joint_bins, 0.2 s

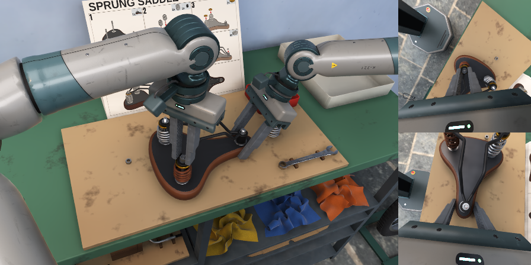R joints 109 45 -113 109 -66 56 -35, 578 -142 34, 0 42 -91, 100 0 0, 54. L joints 105 21 -86 107 106 -95 -142, 520 30 131, 0 0 -100, 76 65 0, 20. Torso joints 590. Base. Camera 109 207 676, 61 -31 -73, -38 -92 8

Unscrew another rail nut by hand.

128 128 128 128 128 128 128 88 128 128 127 128 128 128 126 39 128 128 128 128
